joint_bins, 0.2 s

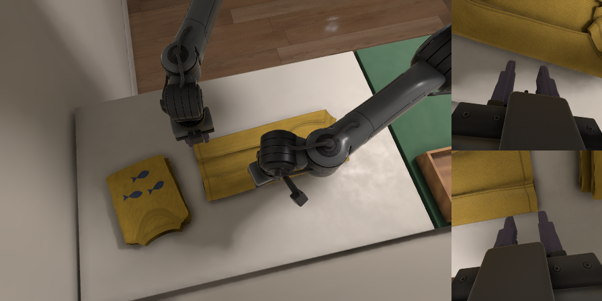R joints 6 1 -20 79 -26 -84 -9, 424 -93 82, 0 0 -100, 81 -58 0, 34. L joints 2 3 -16 85 -39 -84 -62, 396 119 82, 0 0 -100, -89 46 0, 34. Torso joints 786. Base. Camera 573 158 764, -24 -24 -94, -64 77 -3

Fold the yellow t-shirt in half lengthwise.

131 127 126 124 127 129 126 92 128 128 128 128 128 128 128 91 128 127 134 123
